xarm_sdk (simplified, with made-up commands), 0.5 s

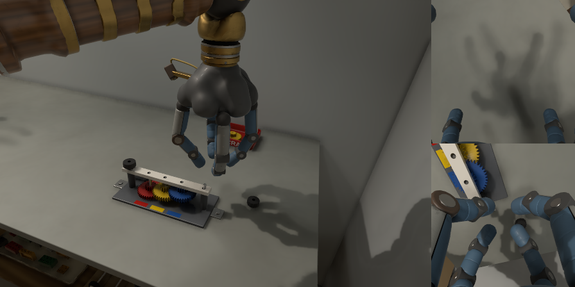R 537 -671 102, 2 -1 -100, 46 -89 2, 36, tips 0 -28 179, 28 0 179, 0 28 179, -27 0 179. L 516 75 134, -13 -71 -69, -94 -12 31, 195, tips 0 110 179, 110 0 179, 0 -110 179, -110 0 179. Base. Camera 142 -796 374, 82 26 -50, 34 -94 6
right.set_servo_cartesian([537.1, -671.3, 102.1, 179.0, -0.4, 27.2])
right.set_gripper_position(157)
right.move_thumb(0.0, -27.9, 178.6)
right.move_index(27.7, -0.1, 178.9)
right.move_middle(0.2, 27.8, 178.8)
right.move_ring(-27.4, 0.1, 178.6)
left.set_servo_cartesian([515.8, 75.5, 134.5, 155.9, -41.1, -66.4])
left.set_gripper_position(850)
left.move_thumb(0.0, 109.8, 178.8)
left.move_index(109.8, 0.0, 178.8)
left.move_middle(0.0, -109.8, 178.8)
left.move_ring(-109.8, 0.0, 178.8)
base.move(0.0, 0.0, 0.0)

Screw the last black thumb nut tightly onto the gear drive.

right.set_servo_cartesian([554.1, -751.6, 64.7, 179.7, -0.2, 80.0])
right.move_thumb(0.0, -28.6, 178.7)
right.move_index(28.2, -0.5, 178.0)
right.move_middle(1.0, 27.3, 179.1)
right.move_ring(-27.7, 0.1, 178.8)
left.set_servo_cartesian([515.9, 75.3, 134.3, 155.9, -41.1, -66.4])
base.move(-0.1, -0.1, 0.0)
